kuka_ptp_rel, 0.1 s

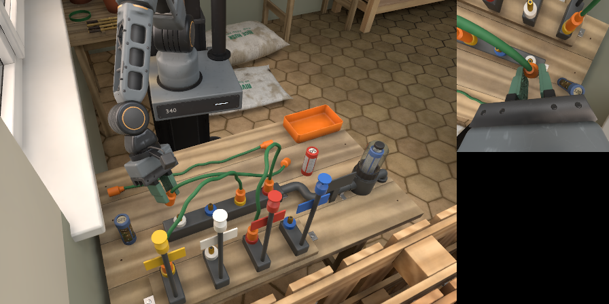R joints 19 30 104 53 31 -103, 584 -96 135, 50 27 -82, 62 -77 13, 22. Torso joints 464. Base. Camera 1049 -69 752, -66 17 -73, 23 97 1

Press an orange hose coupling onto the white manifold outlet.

PTP_REL {A1 0.10, A2 1.54, A3 0.39, A4 7.52, A5 0.54, A6 -4.33}
GRIP(0.0)
